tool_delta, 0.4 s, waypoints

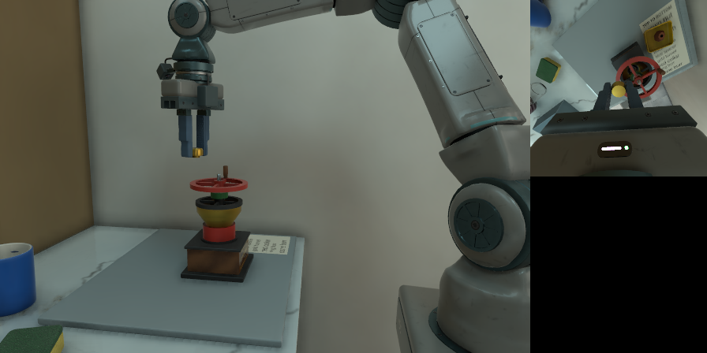R -128 63 653, -1 100 0, 58 0 82, 27. Camera 316, 0 17 99, 100 -1 0

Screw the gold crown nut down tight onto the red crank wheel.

R486546512500500484473
